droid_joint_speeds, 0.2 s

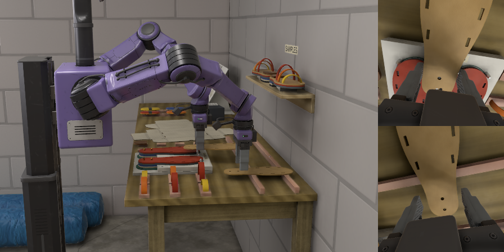R joints 117 22 43 85 -37 -71 70, 561 -150 52, 0 0 -100, -12 -99 0, 72. L joints 130 12 43 104 -36 -61 71, 456 52 72, 1 0 -100, -14 -99 0, 62. Torso joints 688. Base. Camera 96 -1624 520, 18 96 -21, 98 -19 0

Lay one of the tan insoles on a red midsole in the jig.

[0.00, 0.00, 0.00, 0.00, 0.00, 0.00, 0.00, 0.23, 0.32, -0.22, 0.14, 0.59, -0.04, 0.33, 0.49, 0.48, 0.001, 0.000, 0.000, 0.00]
